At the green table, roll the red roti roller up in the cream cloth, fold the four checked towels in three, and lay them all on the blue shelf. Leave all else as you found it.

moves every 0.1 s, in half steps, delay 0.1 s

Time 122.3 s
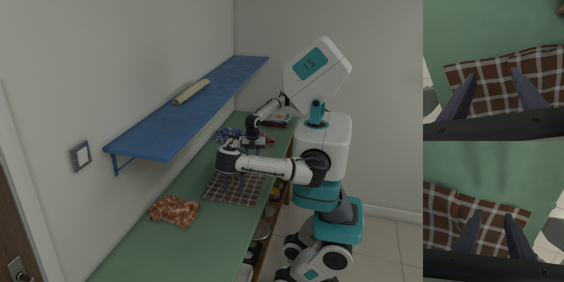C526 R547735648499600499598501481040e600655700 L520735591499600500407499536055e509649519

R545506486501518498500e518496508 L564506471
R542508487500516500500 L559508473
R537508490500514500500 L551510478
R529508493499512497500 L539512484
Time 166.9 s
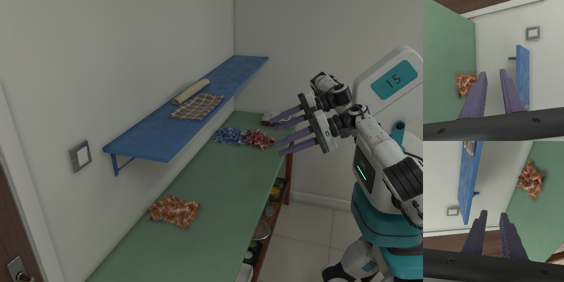C526 R552629545410542504542591498024e618612618 L550629496410542504458409502025e610609420

B500500574
R502500501 B500500570
B500500567
B500500562
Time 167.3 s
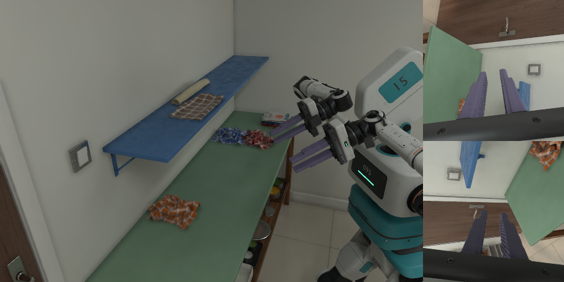C526 R548629518411542484542591507024e597612604 L557629470411542484458409492025e633609409

B500500558
L499500502 B500500553
B500500548
R499500502 B500500543
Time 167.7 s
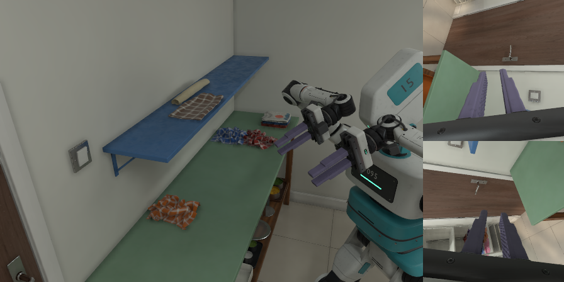C526 R550629498415542469540591514024e582612590 L567629451415542469460409485025e652609405

B500500537
B500500531
B500500525
L499500502 B500500519
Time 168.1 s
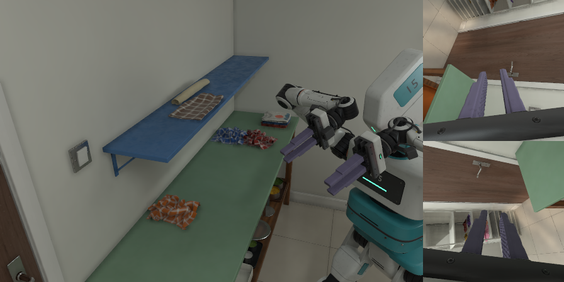C526 R553629485419542460538591518024e574612580 L574629441419542460462409481025e665609404

B500500513
R499500502 L499500502500502500500
B502500498
B507500489
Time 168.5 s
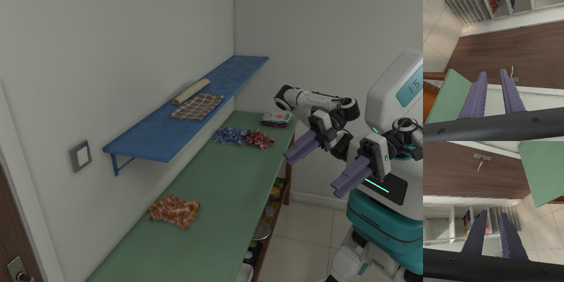C526 R553629482420542457537591520024e572612576 L577629438420542458462409480025e670609403

B514499479
R496502500 L496502500 B521499468
B527499457
R497502501 B532499448
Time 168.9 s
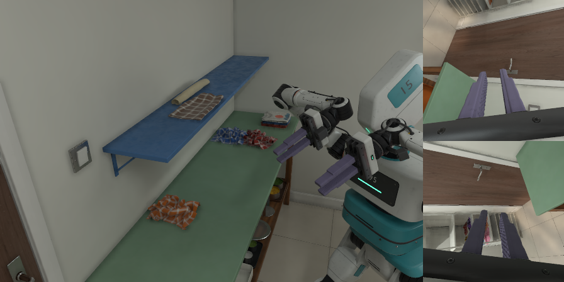C526 R545629488417542463539591517024e570612579 L565629443417542464461409483025e658609401

R499500502 B537498440
L497500501 B542497434
B545497428
B547497424
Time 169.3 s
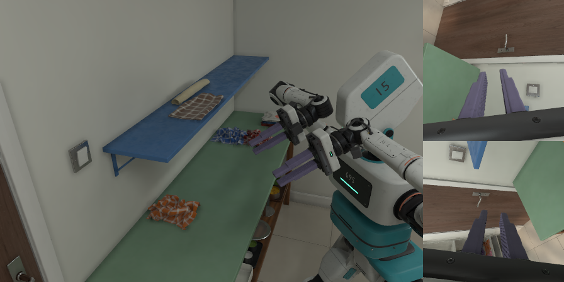C526 R526629505412542479541591509024e568612590 L537629457412542480459409491025e623609399

B549497422
R501500503 B549496422
L499500502 B548496422
B547497424
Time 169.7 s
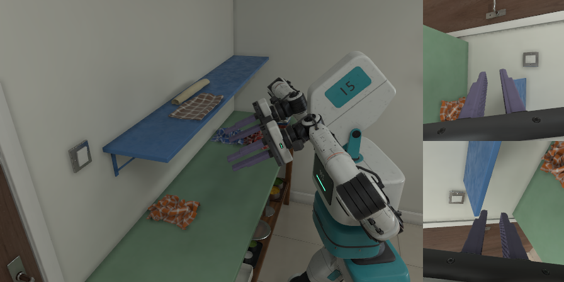C526 R507629532409542501542591499024e569612604 L506629482410543502457410501025e577609405

B545497429
B541497434
R500500500 B537498441
B532499448
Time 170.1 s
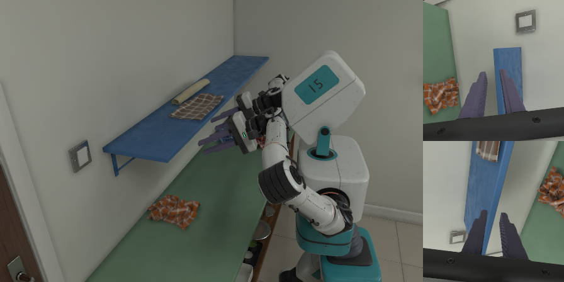C526 R497629559412542520541591490024e572612616 L485629511412543521458410510025e537609421

B527499458
R501500498 B520499468
R501500498 B513500478
L502498496 B507500488
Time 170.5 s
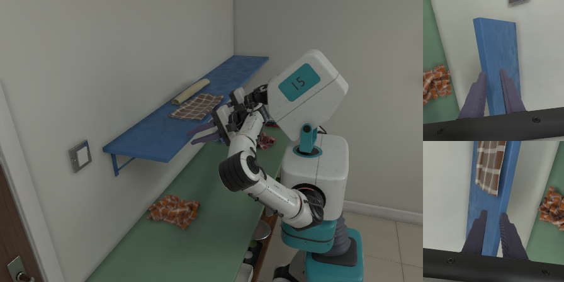C526 R493629574415542530540591485024e575612623 L476629528415543531460410515025e514609434

R502498496
L502500496
hold
L500500500
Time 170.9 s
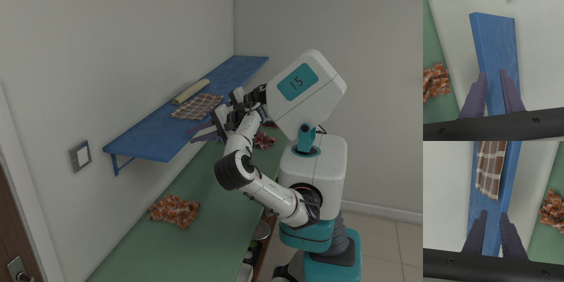C526 R493629576415542531539591485024e575612624 L475629529415542532460409515025e511609436

hold
hold
hold
R503504499500500500524 L503504499500500500518
R511520494498500495500 L512520497498500495500
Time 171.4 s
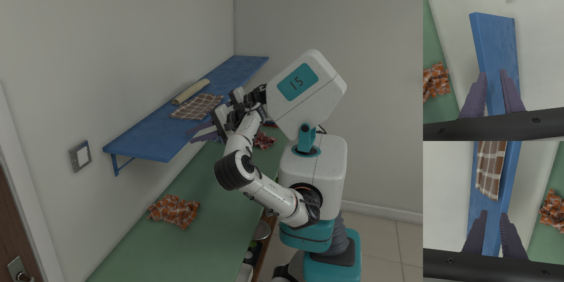C526 R493629576415542532539591485024e575612624 L475629529415542532460409515025e511609436

R522542490497502488500 L523542492495500487500
R530562486494502482500 L529562493493500482500
R530578486492502477500 L529578493492500479500
R523588488491500475500 L525588498492500477500e486512507
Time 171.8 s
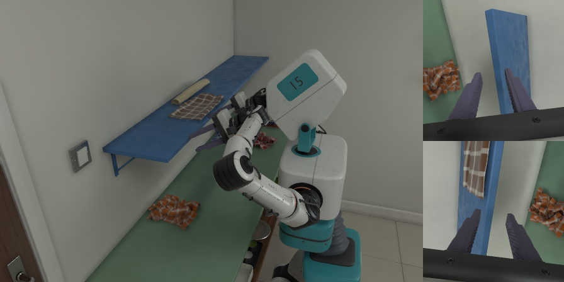C526 R497637574419549531546587482048e574613624 L480637528419550531453413518043e510610437

R515594491490500476500e481518505 L518594499492500477500e483514510
R509596493492500477500 L514598502490500476500e476518516
R508598492492500477500 L513598505490500476500e473522519
R508600492490500476500 L511598505490500476500e473526519
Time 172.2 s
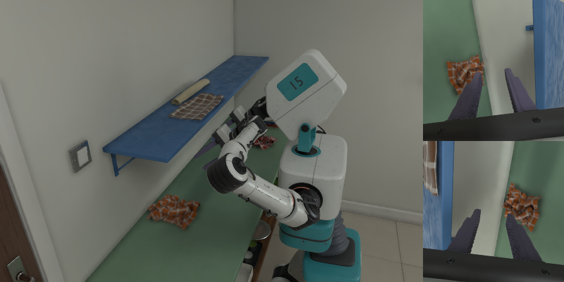C526 R501657571429565528560576477048e569617625 L484657528429565527440424523043e506613439

R507598494490500476500 L509598504492500477500e471530518
R502596496492500477500 L506598507492500477500e468534519
R497596497492500477500 L501596507492500477500e469536522
R492598499492500479500 L496596509492500477500e469540522
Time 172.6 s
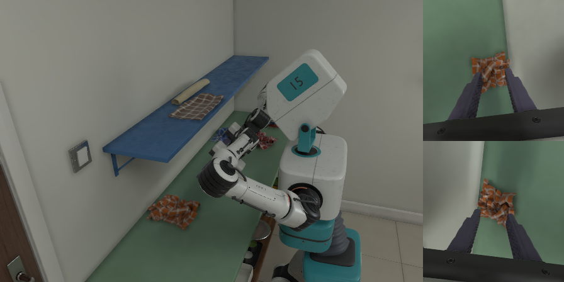C526 R502679570441578523572563472048e563625626 L486679529441578522428437528043e499619444

R488596502492500479500 L491596511492502479500e469544522
R483594504492498479500 L486594513492502479500e472546521
R479590504492498479500 L483590515492500477500
R474586506490500476500 L478586517492500477500
